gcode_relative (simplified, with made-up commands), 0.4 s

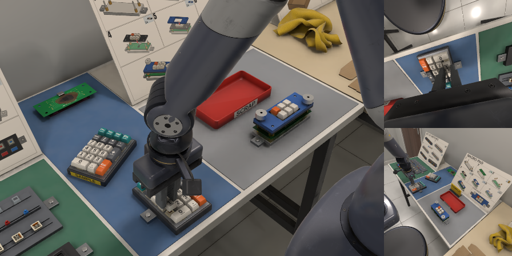R 400 146 859, 12 -2 -99, 12 99 -1, 14. Base. Camera 28 508 1477, 49 -57 -66, -76 -65 0

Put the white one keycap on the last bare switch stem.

G91 G1 X0.4 Y0.4 Z-9.3 A0.0 B0.0 C0.0 S9.6
